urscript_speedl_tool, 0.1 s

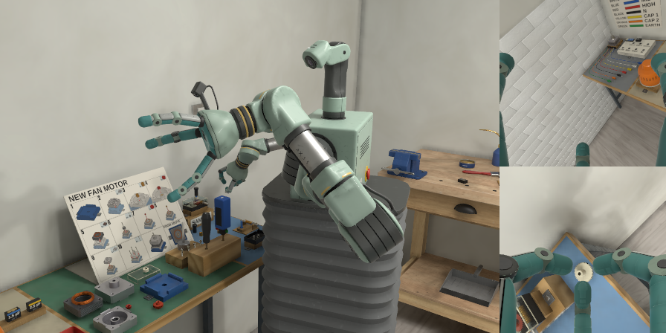R -94 674 2006, -41 79 45, 74 58 -34, 24, tips 0 -20 133, 17 10 133, -17 10 132. L -164 228 860, -91 29 -29, -30 0 95, 142, tips 0 82 147, 71 -41 147, -71 -41 147. Base. Camera 793, 0 28 96, 100 0 0

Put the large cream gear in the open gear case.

speedl(in_tool([-0.052, 0.007, 0.059, -0.53, -0.23, -0.20]), a=5) # right
rq_move(212) # right
set_thumb([0.000, 0.000, 0.000]) # right
set_index([0.000, 0.000, 0.000]) # right
set_middle([0.000, 0.000, 0.000]) # right
speedl(in_tool([0.000, 0.000, 0.000, 0.00, 0.00, 0.00]), a=5) # left
rq_move(0) # left
set_thumb([0.000, 0.000, 0.000]) # left
set_index([0.000, 0.000, 0.000]) # left
set_middle([0.000, 0.000, 0.000]) # left
set_base([0.000, 0.000, 0.00])
